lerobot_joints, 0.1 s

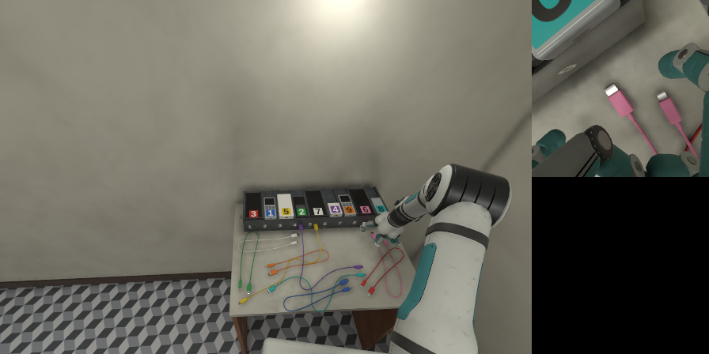R joints 23 56 89 -156 -23 -55, 660 -207 45, 27 6 -96, -95 -17 -28, 39, tips 0 28 100, 56 -18 147, 16 22 108, -16 22 108, -56 -18 147. Torso joints 790. Base. Camera 25 195 922, 72 8 -69, 11 -99 0
{"j1.pos": 22.7, "j2.pos": 56.5, "j3.pos": 89.3, "j4.pos": -155.7, "j5.pos": -22.6, "j6.pos": -54.6, "grip.pos": 25, "thumb_x.pos": 0.0, "thumb_y.pos": 28.2, "thumb_z.pos": 100.1, "index_x.pos": 56.3, "index_y.pos": -18.3, "index_z.pos": 146.5, "middle_x.pos": 15.9, "middle_y.pos": 21.9, "middle_z.pos": 107.8, "ring_x.pos": -15.8, "ring_y.pos": 22.0, "ring_z.pos": 107.9, "little_x.pos": -55.7, "little_y.pos": -17.9, "little_z.pos": 146.8, "t1.pos": 790.5, "forward.pos": 0.0, "left.pos": 0.0, "turn_left.pos": 0.0}

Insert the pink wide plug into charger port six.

{"j1.pos": 22.8, "j2.pos": 57.6, "j3.pos": 88.6, "j4.pos": -154.5, "j5.pos": -22.6, "j6.pos": -58.7, "grip.pos": 25, "thumb_x.pos": 0.0, "thumb_y.pos": 28.0, "thumb_z.pos": 99.5, "index_x.pos": 56.3, "index_y.pos": -18.6, "index_z.pos": 146.4, "middle_x.pos": 15.8, "middle_y.pos": 21.9, "middle_z.pos": 107.8, "ring_x.pos": -15.7, "ring_y.pos": 21.9, "ring_z.pos": 107.9, "little_x.pos": -55.8, "little_y.pos": -17.8, "little_z.pos": 146.5, "t1.pos": 790.6, "forward.pos": 0.0, "left.pos": 0.0, "turn_left.pos": 0.0}
